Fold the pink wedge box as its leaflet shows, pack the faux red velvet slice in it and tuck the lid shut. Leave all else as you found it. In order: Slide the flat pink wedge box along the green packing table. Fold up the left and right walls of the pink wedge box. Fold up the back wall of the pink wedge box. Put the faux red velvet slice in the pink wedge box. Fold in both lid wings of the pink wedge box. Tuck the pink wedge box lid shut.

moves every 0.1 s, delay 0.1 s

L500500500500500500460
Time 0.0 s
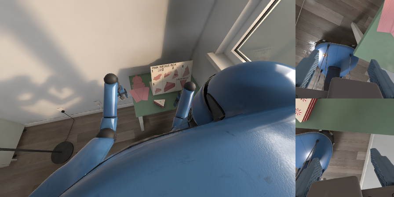C560 R567693350500600500588500548094e542655277 L445672348500600500588500548094e445639272

L496503499500501501460
L489508496500504502460
L480514493500507503500
L472519492500509504500
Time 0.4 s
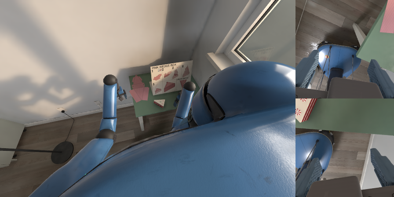C560 R567693350500600500588500548094e542655277 L441675346498600500590502544089e444639271

L467523491500511505460
L464526489500512505460
L466524490500512505460
L470521492500510505462
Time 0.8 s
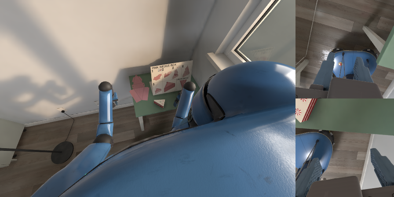C560 R567693350500600500588500548094e542655277 L426685342491600501596508528031e441643265

L476517493500508504500
L482512494500506503500
L489507496500504502500
L496503499
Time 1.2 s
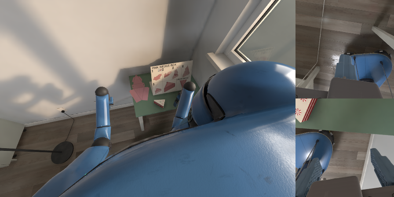C560 R567693350500600500588500548094e542655277 L417692340487599502598513518000e438645261

hold
hold
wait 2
B500501498
B502504491
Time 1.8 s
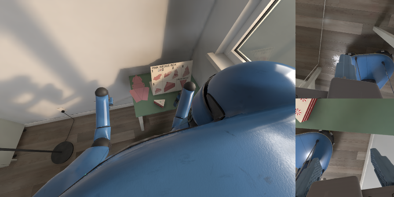C560 R567693350500600500588500548094e542655277 L416693339486599502598514516000e438645260

B504509482
B505513474
B506517466
B508521458
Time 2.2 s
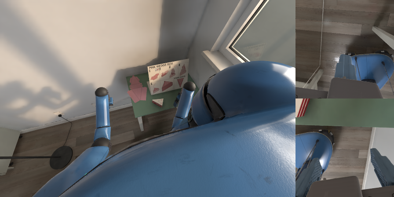C560 R567693350500600500588500548094e542655277 L416693339486599502598514516000e438645259

B510524451
B512527444
B513530438
B514532432
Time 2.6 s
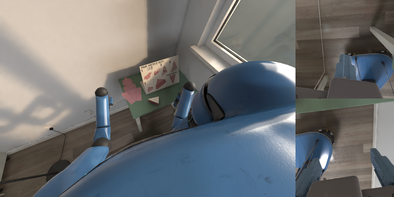C560 R567693350500600500588500548094e542655279 L416693340486599502598514516000e439645259

B516534428
B517536425
B517537422
B517537421
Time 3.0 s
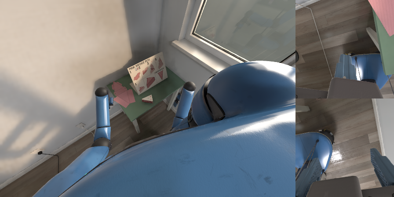C560 R567693350500600500588500548094e542655279 L416693340486599502598514516000e439645259

B517538420
B517538420
B517537422
B516536424
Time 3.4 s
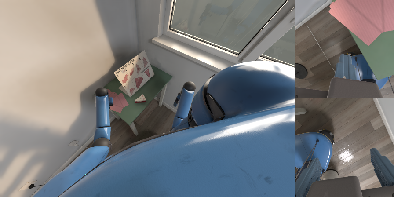C560 R567693350500600500588500548094e543655279 L416693340486599502598514516000e439645259

B515535427
B515533431
B514530437
B512528443
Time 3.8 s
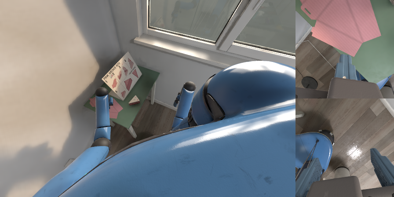C560 R567693350500600500588500548094e543655279 L416693340486599502598514516000e439645259

B510525449
B509521455
B507517463
R501500500 B505514472
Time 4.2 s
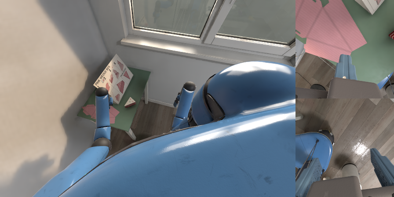C560 R567693350500600500588500548094e543655278 L416693340486599502598514516000e439645260

B503510480
B502506488
hold
hold
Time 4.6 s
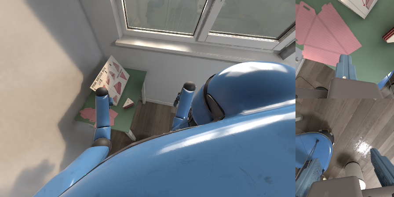C560 R567693350500600500588500548094e542655277 L416693339486599502598514516000e439645260

hold
hold
hold
hold
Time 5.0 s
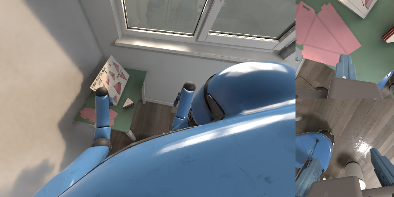C560 R567693350500600500588500548094e542655277 L416693339486599502598514516000e438645260

R488502501500499500489 L497502499500501501500
R476506504500497501480 L494504498500502501500
R463510505500495502500 L492507497500504502500
R452513505500493503477 L490509497500505502500
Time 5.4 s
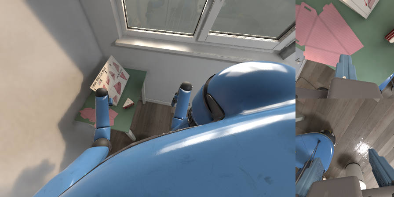C560 R560695351499600500586501550080e541655276 L414694339485599502598515514000e438645260

R446515502501491504500 L488511496499505502500
R444516499502490506496 L487512496499505503500
R445518495503489509500 L488512496500505503500
R448519491504488510500 L488512496500505503500
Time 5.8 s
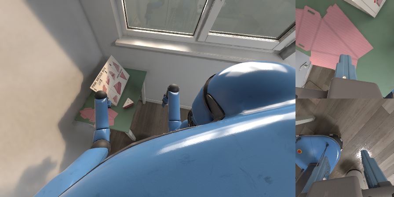C560 R536702352492600501578506562060e540655272 L409699337481598503598519506000e437646258

R451519486505487511500 L488512496500505503500
R454519482506486513500 L488511497500505503500
R458519477507486515500 L488511497500505503500
R462519474508486515500 L488511497500505503500
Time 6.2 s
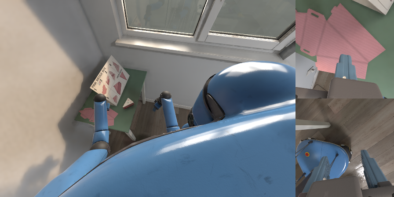C560 R515711345475597505562512577060e541655264 L404705336477597504597523498000e436647256

R464519472510487516500 L487511497499505503500
R466518470510488517500 L487511496499505503500
R469517469511489517500 L487510497500505503500
R469517468512489517500 L487511497500505503500
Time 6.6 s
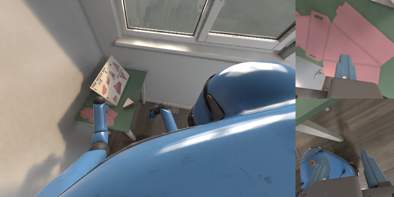C560 R499719332451587511543513589060e544653251 L398710335473596505596527490000e435647255

R469517467512490517500 L486510497500505504500
R470516468511492517500 L486509496500505504500
R473515471510493515500 L488508497500505503500
R476513475509495513500 L490509498499504502500
